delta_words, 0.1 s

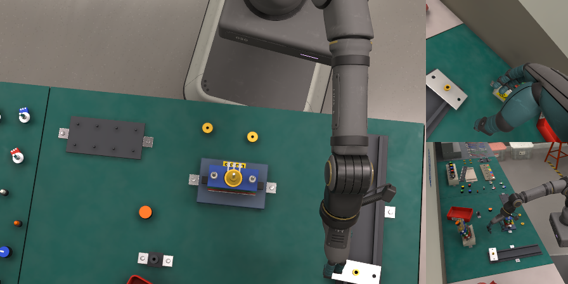R 210 1209 55, 6 100 -2, -17 -1 -99, 54, tips 13 6 105, 18 72 106, 3 73 105. Base. Camera 1344, -1 98 21, 100 1 0

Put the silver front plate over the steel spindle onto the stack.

R right 50 down 46 near 32 cw 1 close 1t500501500i500500500m500500500
